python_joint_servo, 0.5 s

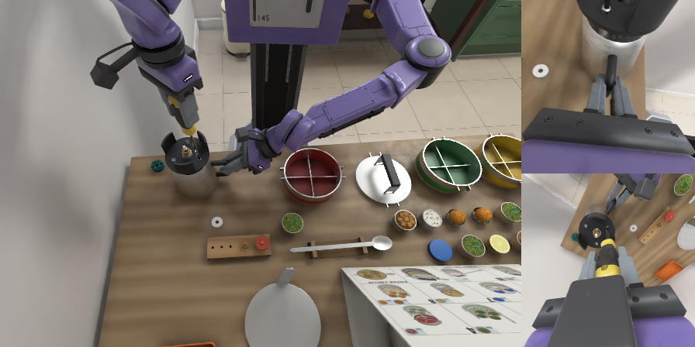R joints 149 17 28 79 1 -95 -90, 549 -199 285, 1 1 -100, 62 78 1, 33. L joints 82 18 84 83 99 40 -44, 526 -142 61, 7 -76 -64, -100 -9 0, 14. Torso joints 703. Base. Camera 896 -50 674, -50 -1 -87, -3 100 1
right.servo_j([2.608, 0.298, 0.486, 1.387, 0.016, -1.660, -1.568])
right.gripper.move(0.033)
left.servo_j([1.429, 0.307, 1.461, 1.443, 1.727, 0.703, -0.776])
left.gripper.move(0.014)
torso.move(0.703)
base.move(0.000, 0.000, 0.000)

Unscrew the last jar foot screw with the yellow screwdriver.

right.servo_j([2.560, 0.374, 0.597, 1.396, -0.081, -1.706, -1.914])
right.gripper.move(0.000)
left.servo_j([1.429, 0.306, 1.461, 1.441, 1.727, 0.703, -0.779])
left.gripper.move(0.000)
